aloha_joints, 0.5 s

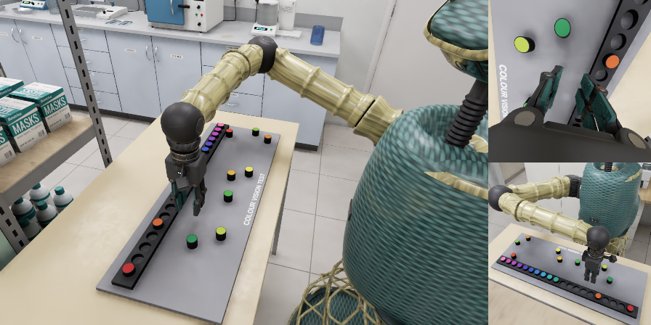R joints 107 16 88 106 106 89 -4, 596 149 934, 1 -1 -100, 100 6 1, 36. Torso joints 473. Camera 315 646 1486, 22 -77 -60, -95 -31 4
[1.873, 0.276, 1.536, 1.853, 1.857, 1.550, -0.066, 0.32, 0.473]

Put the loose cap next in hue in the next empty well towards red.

[1.875, 0.146, 1.549, 1.816, 1.864, 1.529, 0.027, 0.32, 0.472]
